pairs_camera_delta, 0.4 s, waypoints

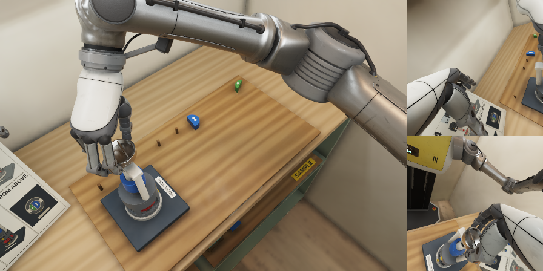R -146 28 500, 1 59 80, -24 78 -57, 49, tips 13 17 134, 25 83 136, 7 83 135, -11 43 71. L -355 44 474, 2 59 81, 19 79 -58, 104, tips 9 10 133, 25 -112 135, 6 -113 135, -11 -113 131. Base. Camera 1491, -2 -59 -80

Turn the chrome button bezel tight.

R: position x=+1 y=+0 z=+0 rotation rx=+0.4 ry=+7.7 rz=+9.8 grip=-2 thumb thumb_x=+0 thumb_y=+2 thumb_z=+0 index index_x=+0 index_y=-1 index_z=+0 middle middle_x=-1 middle_y=+0 middle_z=+0 ring ring_x=+0 ring_y=+0 ring_z=-1 | L: position x=+0 y=+0 z=+0 | base forward=+0 left=+0 turn_left=+0.0
